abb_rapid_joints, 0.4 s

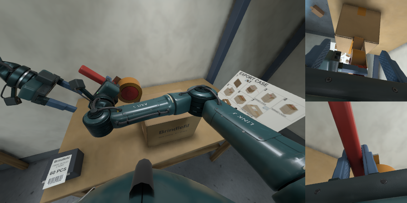R joints 80 -6 -92 100 -10 -96 -134, 491 156 387, 98 18 0, 13 -72 68, 22. L joints 121 77 -112 108 -48 68 126, 427 260 354, 14 -66 -74, 98 20 1, 94. Torso joints 483. Base. Head -4 41. Camera 114 -6 599, 75 -5 -66, -7 -100 0
T_ROB_R: MoveAbsJ [80.2,-6.3,-91.9,99.9,-10.0,-95.8,-133.9], vmax, fine, tool0;
T_ROB_R: g_MoveTo 21.8;
T_ROB_L: MoveAbsJ [120.8,77.3,-112.2,107.6,-48.2,68.1,125.9], vmax, fine, tool0;
T_ROB_L: g_MoveTo 94.0;
Set_torso [482.9];
Set_base [0.0,0.0,0.0];
Set_head [-4.0,41.1];

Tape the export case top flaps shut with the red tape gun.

T_ROB_R: MoveAbsJ [79.4,-9.5,-98.6,95.3,-10.9,-95.2,-137.3], vmax, fine, tool0;
T_ROB_R: g_MoveTo 1.4;
T_ROB_L: MoveAbsJ [120.8,77.3,-112.2,107.7,-48.3,68.0,125.9], vmax, fine, tool0;
Set_base [0.1,-0.1,0.0];
